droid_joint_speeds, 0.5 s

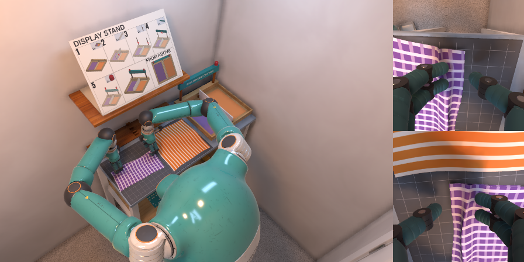R joints 68 53 -59 101 75 -91 -109, 457 -182 43, -2 0 -100, -98 19 2, 40, tips 0 -29 145, 12 28 147, -12 28 146. L joints 88 25 -75 72 -97 84 53, 506 4 43, -3 1 -100, 98 -19 -3, 24, tips 0 21 145, 12 -20 146, -12 -20 147. Torso joints 471. Base. Camera -191 408 1270, 34 -53 -77, -78 -62 8

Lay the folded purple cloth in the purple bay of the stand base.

[-0.06, -0.07, -0.06, -0.12, -0.08, 0.09, -0.06, 0.64, 0.000, 0.000, 0.000, 0.000, 0.000, 0.000, 0.000, 0.000, 0.000, -0.07, -0.08, -0.04, -0.15, -0.04, -0.08, -0.07, 0.75, 0.000, 0.000, 0.000, 0.000, 0.000, 0.000, 0.000, 0.000, 0.000, 0.000, 0.000, 0.000, 0.000]
